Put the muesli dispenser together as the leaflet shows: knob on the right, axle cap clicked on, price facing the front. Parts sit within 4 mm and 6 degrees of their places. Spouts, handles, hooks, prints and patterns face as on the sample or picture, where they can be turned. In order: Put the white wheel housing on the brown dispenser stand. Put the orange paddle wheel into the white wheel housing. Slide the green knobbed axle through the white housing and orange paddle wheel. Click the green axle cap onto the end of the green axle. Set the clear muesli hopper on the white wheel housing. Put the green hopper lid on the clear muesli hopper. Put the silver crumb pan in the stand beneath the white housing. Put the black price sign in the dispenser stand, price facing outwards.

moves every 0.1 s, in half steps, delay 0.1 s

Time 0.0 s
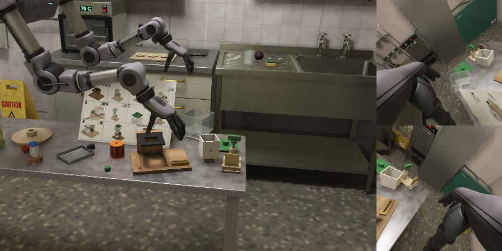C523 R482631547500600500599500487096t515488623i526605624m505606625r484606622l460602603e381592570 L489610677500600500401500513096t515512623i526395624m505394625r484394622l460398603e392594679

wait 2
Lr501511501l501502501
Lr504542494l505524507
Lr505563467l511553495
Lr503549448l512559467
Lr501520458l507536454
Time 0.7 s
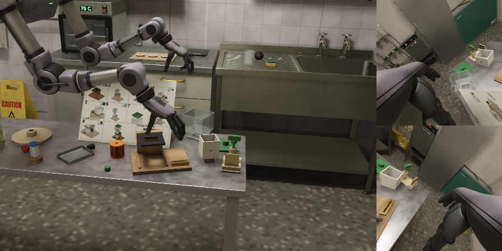C523 R482631547500600500599500487096t515488623i526605624m505606625r484606622l460602603e381592570 L489610677500600500401500513096t515512623i526395624m505394625r488439612l467427609e392594679

Lr500503480l501509467
Lr500501493l499498486
Lr500500495l500499494
L506508508500496500500t500496501i500503501m500504500
L517520520499492498500t500495501i500505501m500505500
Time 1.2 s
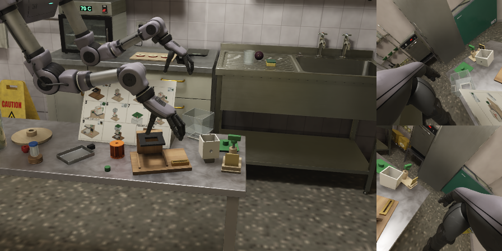C523 R482631547500600500599500487096t515488623i526605624m505606625r484606622l460602603e381592570 L489610677500600500401500513096t515512623i526395624m505394625r489461568l473462562e392594679

L528532537499484498500t500496501m500505500
L538544552499476498500t500494501m500502500l500500499
L544552560499470498500t500499500m500501500
L548558564500466497500
L550558560502466499500
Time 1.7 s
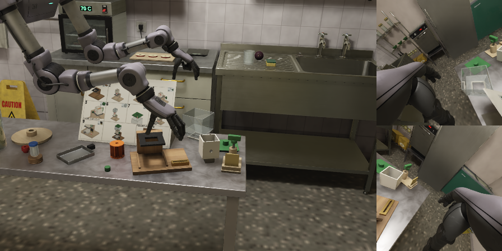C523 R482631547500600500599500487096t515488623i526605624m505606625r484606622l460602603e381592570 L497620688501600499400501495090t515505625i525400625m505399625r489460566l473462559e394592684

L549556553501468502500
L542544541501476502500
L531534531503484500500
L517520517503492500500
L505508506
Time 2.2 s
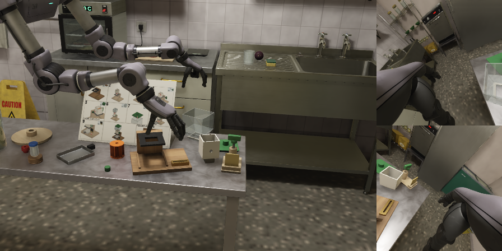C523 R482631547500600500599500487096t515488623i526605624m505606625r484606622l460602603e381592570 L509634701500600499405499470092t515506624i525400625m505399625r489460566l473462559e405587685

hold
L500500500
hold
B501497495
B504488483
B507475468
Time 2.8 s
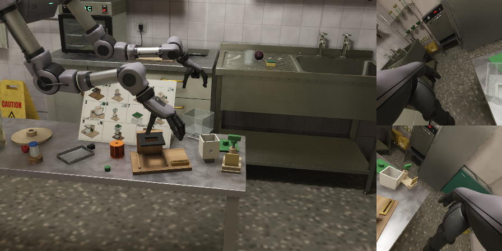C523 R482631547500600500599500487096t515488623i526605624m505606625r484606622l460602603e381592569 L510634701500600500405500470092t515506624i525400625m505399625r489460566l473462559e406586684

B510464453
B512455441
B513450434
B513448432
B513449433
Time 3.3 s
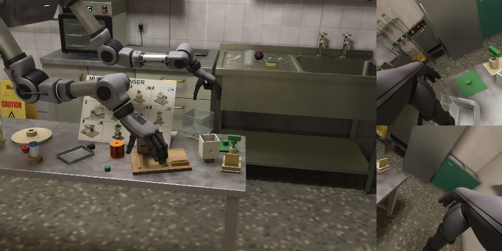C523 R468631501500600500595500469096t515488623i526605624m505606625r484606622l460602603e373592543 L524634648500600500401500488092t515506624i525400625m505399625r489460566l473462559e419586651

B511455440
B510462449
B508472462
B505484479
hold
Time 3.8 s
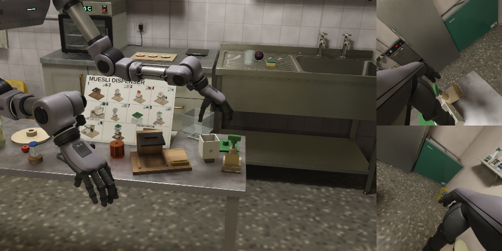C523 R442631453500600500586500449096t515488623i526605624m505606625r484606622l460602603e358592515 L527635585499600500400499509092t515506624i525400625m505399625r489460566l473462559e425586611

hold
hold
hold
hold
hold
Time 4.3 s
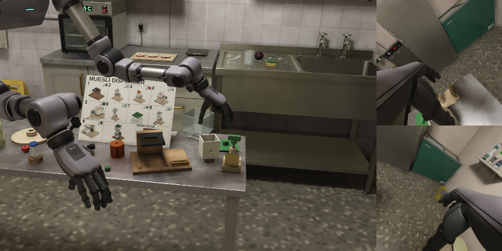C523 R440631452500600500586500448096t515488623i526605624m505606625r484606622l460602603e357592514 L527634583500600500401500511092t515506624i525400625m505399625r489460566l473462559e426586609

hold
L498512517498494501500
L498524535497488503500
L493536558497480503500
L492542569498476501500
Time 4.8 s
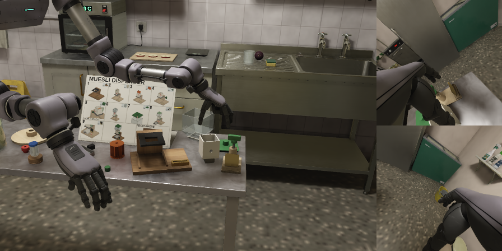C523 R440631452500600500586500448096t515488623i526605624m505606625r484606622l460602603e357592514 L527637586499600499400499506092t515506624i525400625m505399625r489460566l473462559e425587611

L492544572500474500500
L494544565502474499500
L497540547503480497500
L498534525503488497500
L499518508503494497500
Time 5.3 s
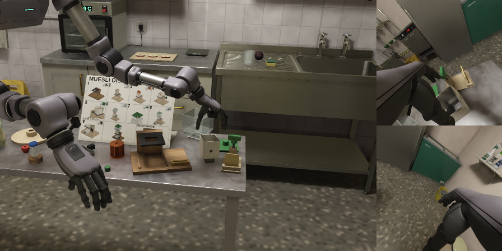C523 R440631452500600500586500448096t515488623i526605624m505606625r484606622l460602603e357592514 L525647602499600499401499485092t515506624i525400625m505399625r489460566l473462559e423588619

hold
hold
hold
L497514500
L494530499
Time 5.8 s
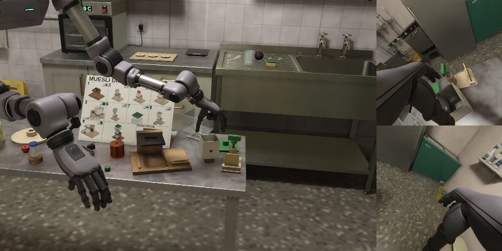C523 R440631452500600500586500448096t515488623i526605624m505606625r484606622l460602603e357592514 L525651604500600500402500481092t515506624i525400625m505399625r489460566l473462559e422588618

L492540499
L493538501
L494536499500498500500
L497532500
L500524500
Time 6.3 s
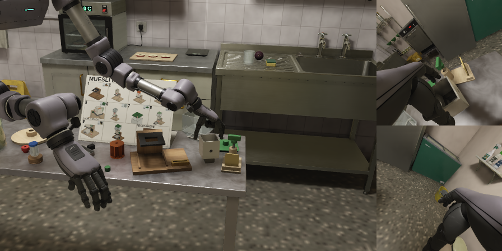C523 R440631452500600500586500448096t515488623i526605624m505606625r484606622l460602603e357592514 L523660604500600500402500481092t515506624i525400625m505399625r489460566l473462559e423588616

L500520500
hold
L500504500
hold
Lt500495500i500504500m500504500
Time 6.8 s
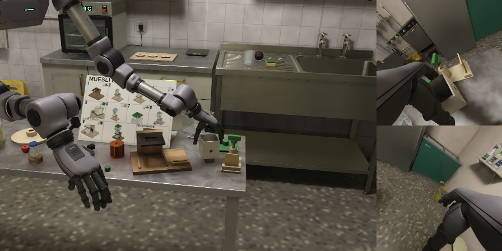C523 R440631452500600500586500448096t515488623i526605624m505606625r484606622l460602603e357592514 L523664604500600500402500481092t515506624i525400625m505399625r489460566l473462559e424587614

Lt500494500i500505500m500505500
Lt500494500i500505500m500505500
Lt500494500i500504500m500505500
Lt500494500i500505500m500505500
Lt500494500i500505500m500505500
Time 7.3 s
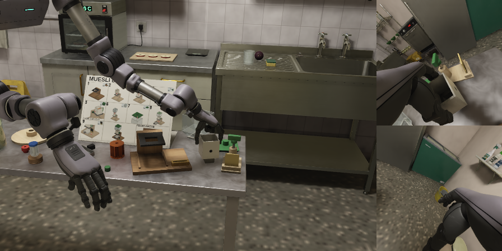C523 R440631452500600500586500448096t515488623i526605624m505606625r484606622l460602603e357592514 L523664604500600500402500481076t515498624i525406625m505406625r489460566l473462559e424587614

Lt500494500i500505500m500505500
Lt500495500i500505500m500505500
Lt499500500i500499500m500501500
Lt500486499i500506500m500506499r500500499
Lt502470496i499514500m500513498r500500497l500500497
Lt503459492i498520499m500519497
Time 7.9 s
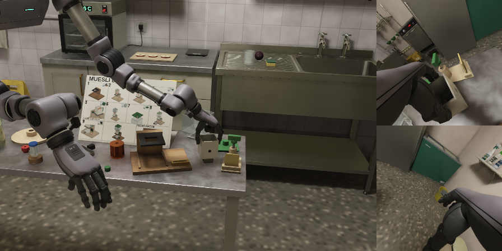C523 R440631452500600500586500448096t515488623i526605624m505606625r484606622l460602603e357592514 L523664604500600500402500481068t515494624i524410625m505411625r489460566l473462559e424587614

Lt503461492m500519497r500500497
Lt504460491i498522498m500522496r500500497l500500498
Lr500500497l500500498
Lr500500497l500500498
hold
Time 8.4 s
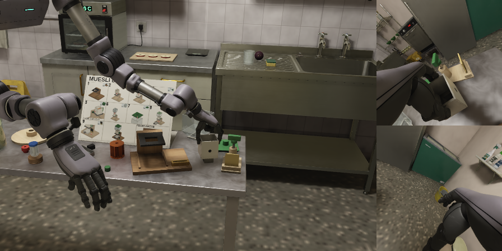C523 R440631452500600500586500448096t515488623i526605624m505606625r484606622l460602603e357592514 L523664604500600500402500481064t514491624i524412625m505412625r489460561l473462555e424587614

L500490500r500499497l500499498
L500470500
L494452499500508500500
L486446499500520500500t505460490m500521496r500499499l500499498
L471448496500530500500
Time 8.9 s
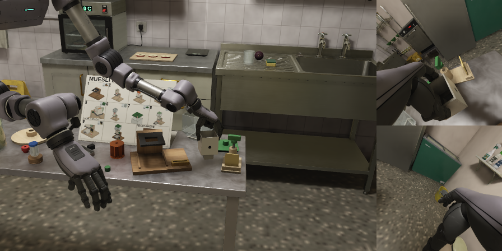C523 R440631452500600500586500448096t515488623i526605624m505606625r484606622l460602603e357592514 L523660604500600500402500481064t514491624i524412625m505412625r488459557l473461553e422589617

L461450493500534500500
L454454491500536500500r500499499l500499500
L450458489500538500500
L448460491498538501500
L448462491498536501500
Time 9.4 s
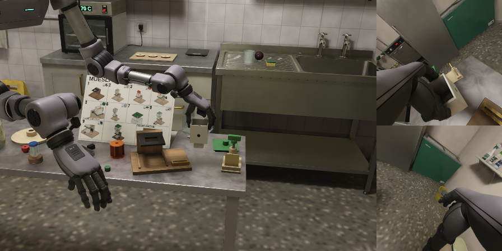C523 R440631452500600500586500448096t515488623i526605624m505606625r484606622l460602603e357592513 L514646602501600501401501511064t515491624i524412625m505412625r488458556l472460551e410593631

L447464489500538500500
L444468489500538500500
L444468489498538501500
L446470488498536501500
L446470488498536501500
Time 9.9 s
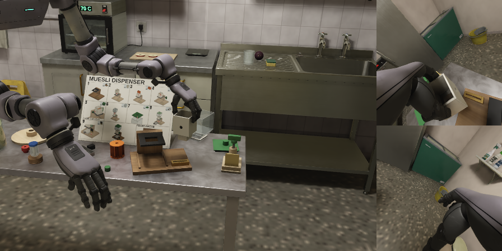C523 R440631452500600500586500448096t515488623i526605624m505606625r484606622l460602603e357592513 L497636599501600500412501548064t515491624i524412625m505412625r488457556l472460551e402592645

L445472486501538502500
L446476488501536502500
L447478486498536501500
L449482488498536501500
L449486488500536503500
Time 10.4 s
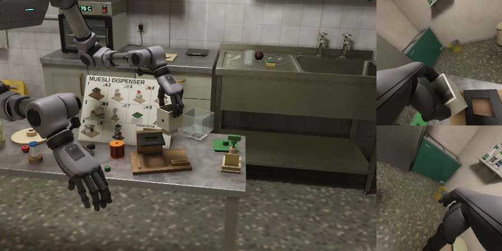C523 R440631452500600500586500448096t515488623i526605624m505606625r484606622l460602603e357592514 L483629595501600501431500572064t515491624i524412625m505412625r488457556l472460551e397588656

L450490487500536503500
L453496487498536501500
L457504489498536501500
L464514491500532503500
L474520493501526502500
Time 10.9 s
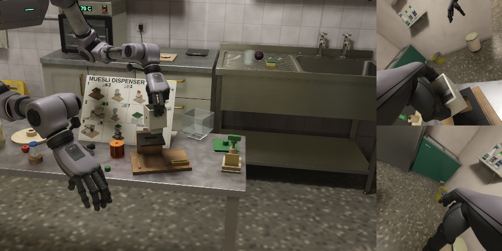C523 R440631452500600500586500448096t515488623i526605624m505606625r484606622l460602603e357592514 L468627591501600500463500593064t515491624i524412625m505412625r488457556l472460551e395585662

L483526496501520502500
L493520498498512501500
L499510498
hold
hold
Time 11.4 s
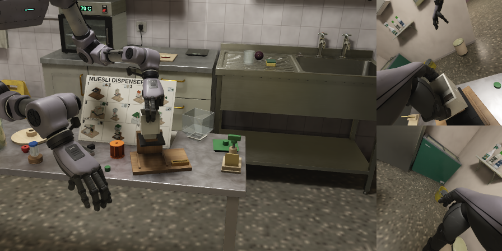C523 R440631452500600500586500448096t515488623i526605624m505606625r484606622l460602603e357592514 L464632590500600500478500598064t515491624i524412625m505412625r488457556l472460551e394586660

hold
L506502508502502499500
L511506514
L509512511
L504516505
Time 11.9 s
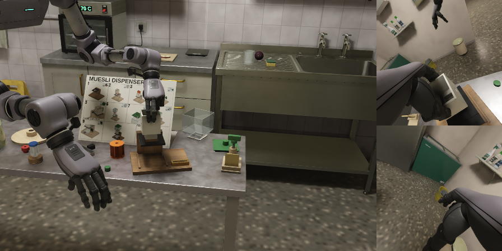C523 R440631452500600500586500448096t515488623i526605624m505606625r484606622l460602603e357592514 L465633592500600500479500598064t515491624i524412625m505412625r488457556l472460551e395585661

L500516500
L500518500
L500520500
L500522500
L500524500
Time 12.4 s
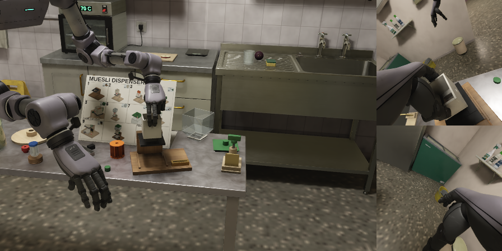C523 R440631452500600500586500448096t515488623i526605624m505606625r484606622l460602603e357592514 L466637592500600500479500598064t515491624i524412625m505412625r488457556l472460551e394587658

L502522499
L502514499
hold
hold
L498502501
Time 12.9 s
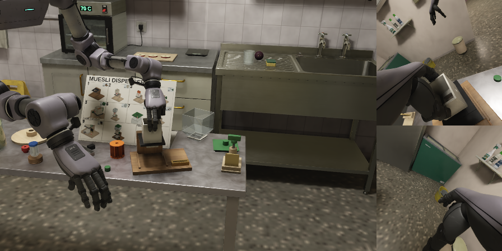C523 R440631452500600500586500448096t515488623i526605624m505606625r484606622l460602603e357592514 L466642592500600500479500598064t515491624i524412625m505412625r488457556l472460551e393588656

Lt504469495i499517499m500516498
Lt501489499i500506500m500506499
Lt499500500i500499500m500499500
Lt499500500
Lt499500500i500499500m500499500
Lt501500500i500499500m500499500
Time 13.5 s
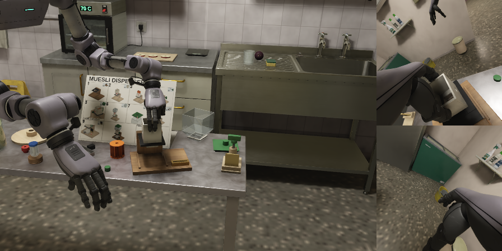C523 R440631452500600500586500448096t515488623i526605624m505606625r484606622l460602603e357592514 L466642592500600500479500598068t515494624i524410625m505410625r488457556l472460551e393588656

Lt501502500i500497500m500497500
Lt501506500i501494500m500493500r500501503l500501502
Lt500510500i501492500m500491500r500501505l500501504
Lt500510500i501490500m500490500r500501505l500501504
Lt500506500i501494500m500494500r500501506l500501505
Li500499500m500499500r500501505
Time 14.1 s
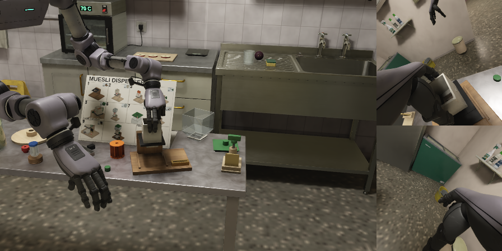C523 R440631452500600500586500448096t515488623i526605624m505606625r484606622l460602603e357592514 L466642592500600500479500598089t515504624i525400625m505400625r488458560l473461555e393588656

L500498500i500502500r500501504l500501503
L500482500t500499500i500502500m500503500l500501502
L500464500i500502500
L501452502503500497500i500502500m500503500
L501446504506500495500t500498500
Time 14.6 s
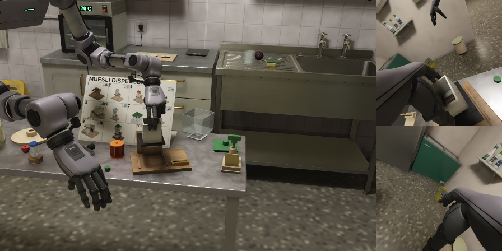C523 R440631452500600500586500448096t515488623i526605624m505606625r484606622l460602603e357592514 L466638592501600500479500598090t515505624i525400625m505400625r489460566l473462559e394587658

L503446513517502489500t500494500i500504500m500505500
L508452525526504484500t500491500i499507500m500507500
L507460528529506481500t500490500i499509500m500510500
L505466532532508482500t500490500i499510500m500510500
L501472530533510486500t500489500i499510500m500511500
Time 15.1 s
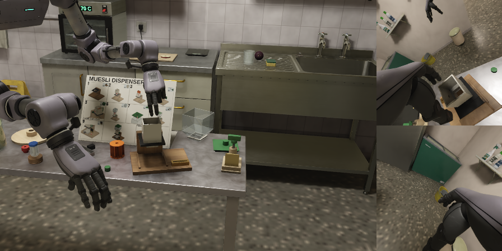C523 R440631452500600500586500448096t515488623i526605624m505606625r484606622l460602603e357592514 L468625597512598517481485597072t515496624i525409626m505409625r489460566l473462559e395586660

L500478528534514488500t500489500i499511500m500511500
L499484527534516490500t500489500i499511500m500511500
L495490525534516490500t500491500i499511500m500511500
L493492524532518492500t500491500i499510500m500511500
L491496523533520493500t500491500i499510500m500511500
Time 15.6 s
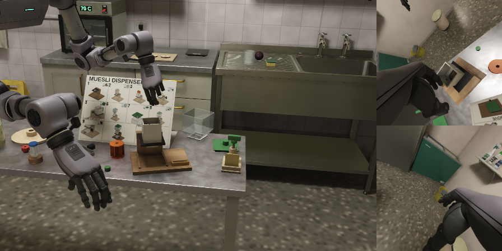C523 R440631452500600500586500448096t515488623i526605624m505606625r484606622l460602603e357592514 L468619606527586543489459590038t515480624i523426626m505426625r489460566l473462559e392592649

L489500525535520495500t500491500i499506500m500505500
L487504521533520496500t500497500i499506500m500505500
L487506519532522497500t500496500
L487508519530522496500t500493498i500505499m500505499l500500499
L485510520532522497500t499500500i500501500m500501500l500500501
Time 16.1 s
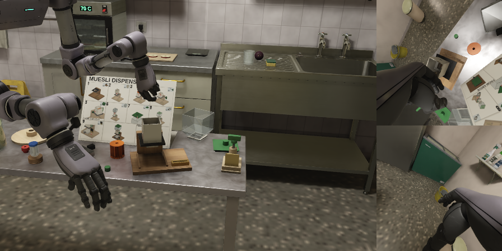C523 R440631452500600500586500448096t515488623i526605624m505606625r484606622l460602603e357592514 L465618613540569560503434575017t515470625i522437626m505438625r489460566l473462559e384597633

L482512520530522499500t499500500l500500501
L481514518530524499500t500502501i500499500
L478514518530524499500
L480514514528524500500l500500499
L486512511527524498500
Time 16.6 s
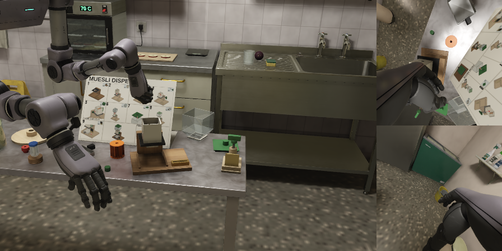C523 R440631452500600500586500448096t515488623i526605624m505606625r484606622l460602603e357592514 L461620618555551566516416552014t515468624i522439625m505439625r489460566l473462560e372598624

L491508508527524496500
L493506504527524496500
L496506501527524496500
L497506503527526496500
L495504504526526494500
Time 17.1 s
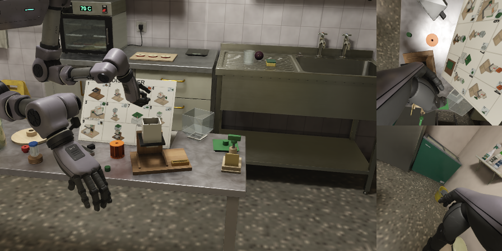C523 R440631452500600500586500448096t515488623i526605624m505606625r484606622l460602603e357592514 L459622620570534563522406527014t515468625i522438625m505439625r489460566l473462559e360597618

L494504502526526494500
L494504502527524496500
L495504504527524496500
L497504505526526494500
L497504505526526494500
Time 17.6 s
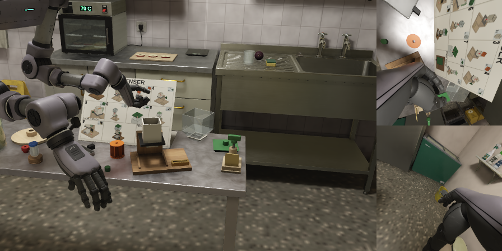C523 R440631452500600500586500448096t515488623i526605624m505606625r484606622l460602603e357592514 L459622620586515550520402494014t515468625i522438625m505439625r489460566l473462559e351594617

L497504505527526496500
L498504504525524495500
L497502503516516497500
L498500501
hold
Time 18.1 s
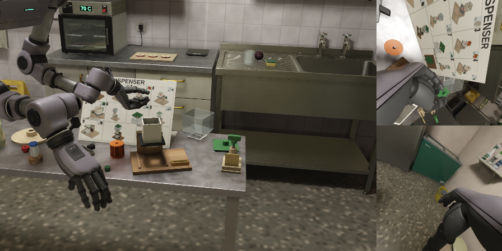C523 R440631452500600500586500448096t515488623i526605624m505606625r484606622l460602603e357592514 L458623621594503533513406470014t515468625i522438625m505439625r489460566l473462559e345591623

hold
hold
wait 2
L501500502
hold
hold
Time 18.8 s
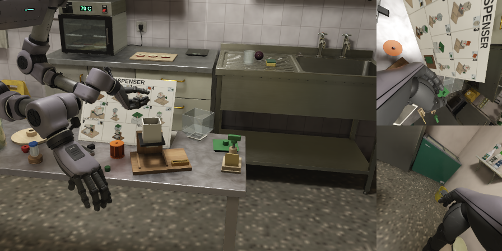C523 R440631452500600500586500448096t515488623i526605624m505606625r484606622l460602603e357592514 L458623621595502532513406469014t515468625i522438625m505439625r489460566l473462559e345591623

hold
L498502501510510497500
L497504505523520497500
L487510513528524500500
L481516515530524501500
L476520518528522503500
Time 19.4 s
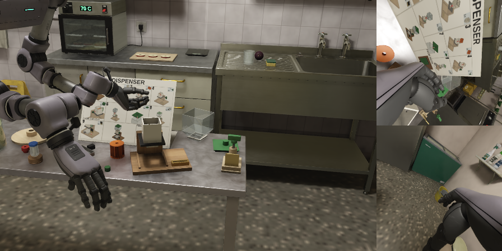C523 R440631452500600500586500448096t515488623i526605624m505606625r484606622l460602603e357592514 L458623621597498523508410458014t515468625i522438625m505439625r489460566l473462559e343589628

L474520516529522504500
L474524516529522504500
L474524516529522504500
L471526516529522504500
L470528514529522504500
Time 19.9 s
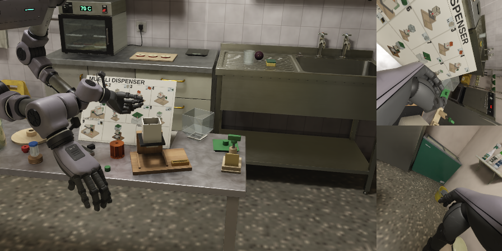C523 R440631452500600500586500448096t515488623i526605624m505606625r484606622l460602603e357592514 L451629625600498501500425434014t515468625i522438625m505439625r489460566l473462559e338584639

L470530511529522504500
L468530511531522506500
L466532510531522506500
L466534510528522506500
L467534507528522506500
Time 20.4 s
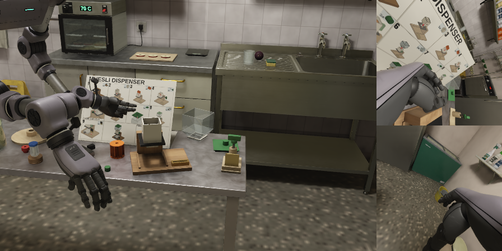C523 R440631452500600500586500448096t515488623i526605624m505606625r484606622l460602603e357592514 L443637627598506481487446417014t515468625i522438625m505439625r489460566l473462559e337580648

L464536506529522504500
L463538505529522504500
L461540503529522504500
L459542500531522506500
L459542497529522507500
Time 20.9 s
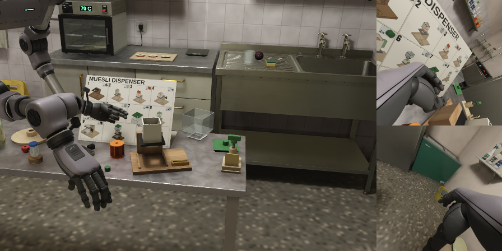C523 R440631452500600500586500448096t515488623i526605624m505606625r484606622l460602603e357592514 L433648628592518464471470409014t515468625i522438625m505439625r489460566l473462559e337578653

L459544495528522506500
L458546493529522504500
L459548487529522504500
L462548485528522506500
L469548481528520506500
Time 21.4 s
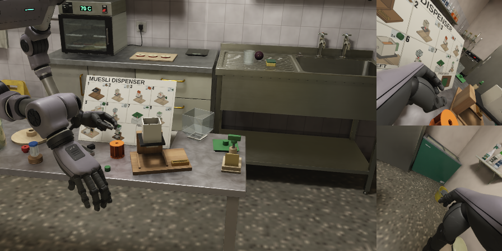C523 R440631452500600500586500448096t515488623i526605624m505606625r484606622l460602603e357592514 L420662626581536453452495413014t515468625i522438625m505439625r489460566l473462559e338579652

L478544479525518505500
L491534479519514505500
L503524485513510503500
L505512491507506502500
L503504497
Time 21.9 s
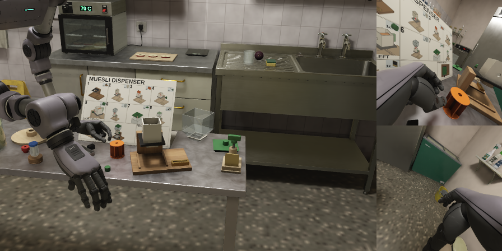C523 R440631452500600500586500448096t515488623i526605624m505606625r484606622l460602603e357592514 L415673621572548450439510421014t515468625i522438625m505439625r489460566l473462559e342583648

hold
hold
L514508491
L523518484
L529520479
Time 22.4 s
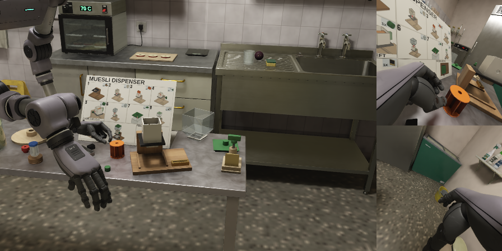C523 R440631452500600500586500448096t515488623i526605624m505606625r484606622l460602603e357592514 L416674620571550450438511422014t515468625i522438625m505439625r489460566l473462559e343584647

L528520480
L521516485
L517512489
L509506492
L503502497
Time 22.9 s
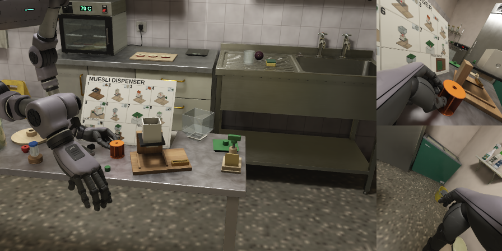C523 R440631452500600500586500448096t515488623i526605624m505606625r484606622l460602603e357592514 L423679615571549450438511422014t515468625i522438625m505439625r489460566l473462559e349589643

hold
Lt500497500i500501500m500502500
Lt500494500i500505500m500505500
Lm500505500
Lt500495500i500505500m500505500
